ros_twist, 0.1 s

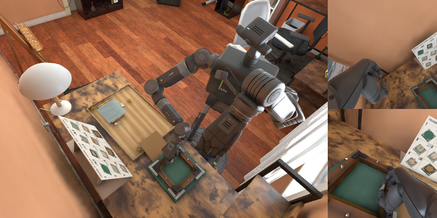R 456 -92 37, 7 24 -97, 96 -28 0, 4, tips 18 33 106, 18 60 108, 6 44 68, -10 40 60, -21 39 54. L 581 34 621, 0 0 -100, -97 25 0, 6, tips 17 -32 106, 18 -62 108, 6 -43 74, -10 -41 66, -22 -39 59. Base. Camera 893 35 1145, -53 -27 -81, -56 82 8

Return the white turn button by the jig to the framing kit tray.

right_twist: {linear: {x: 0.001, y: 0.002, z: 0.060}, angular: {x: 0.00, y: 0.00, z: 0.00}}
right_gripper: {position: 0.000}
right_thumb: {thumb_x: 0.000, thumb_y: 0.000, thumb_z: 0.000}
right_index: {index_x: 0.000, index_y: 0.000, index_z: 0.000}
right_middle: {middle_x: 0.000, middle_y: 0.000, middle_z: -0.015}
right_ring: {ring_x: 0.001, ring_y: 0.004, ring_z: -0.014}
right_little: {little_x: 0.000, little_y: 0.000, little_z: 0.000}
left_twist: {linear: {x: 0.000, y: 0.000, z: 0.000}, angular: {x: 0.00, y: 0.00, z: 0.00}}
left_gripper: {position: 0.006}
left_thumb: {thumb_x: 0.000, thumb_y: 0.000, thumb_z: 0.000}
left_index: {index_x: 0.000, index_y: 0.000, index_z: 0.000}
left_middle: {middle_x: 0.000, middle_y: 0.000, middle_z: 0.000}
left_ring: {ring_x: 0.000, ring_y: 0.000, ring_z: 0.000}
left_little: {little_x: 0.000, little_y: 0.000, little_z: 0.000}
cmd_vel: {linear: {x: 0.000, y: 0.000}, angular: {z: 0.00}}
